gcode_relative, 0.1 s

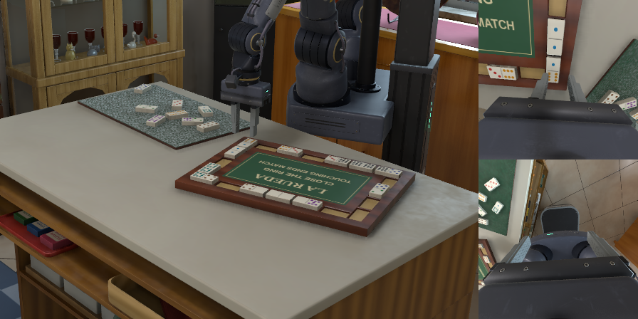R 309 3 316, 0 0 -100, 0 -100 0, 110. L 159 496 58, 0 0 -100, 99 -13 0, 37. Base. Camera -447 2178 713, 32 -87 -38, -93 -35 3

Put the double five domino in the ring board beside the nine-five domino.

T2 G91 G1 X15.0 Y-11.0 Z1.6 A0.0 B0.0 C0.2 S36.7
